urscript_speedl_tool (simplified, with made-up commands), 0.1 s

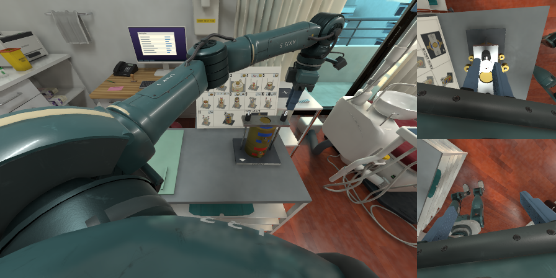R 455 55 -29, 0 100 0, 74 0 -67, 110. L 282 277 446, 0 100 -1, -28 -1 -96, 22. Base. Head 42 45. Camera 530, 0 71 71, 100 0 0

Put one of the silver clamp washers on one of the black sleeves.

right: speedl(in_tool([0.000, 0.000, 0.000, 0.00, 0.00, 0.00]), a=5)
right: rq_move(0)
left: speedl(in_tool([0.002, 0.005, 0.022, 0.00, 0.00, 0.00]), a=5)
left: rq_move(211)
set_base([0.000, 0.000, 0.00])
set_head([0.00, 0.00])
